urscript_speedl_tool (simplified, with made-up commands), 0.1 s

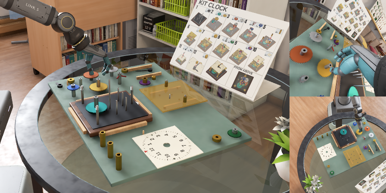R -150 562 1170, 0 100 0, 98 0 21, 27, tips 12 19 104, 20 59 105, 6 59 105. Base. Camera 649, 1 49 87, 100 -3 0

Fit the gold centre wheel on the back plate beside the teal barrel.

speedl(in_tool([-0.001, 0.005, 0.065, 0.00, 0.00, 0.00]), a=5)
rq_move(168)
set_thumb([0.000, 0.000, 0.000])
set_index([0.000, 0.000, 0.000])
set_middle([0.000, 0.000, 0.000])
set_base([0.000, 0.000, 0.00])
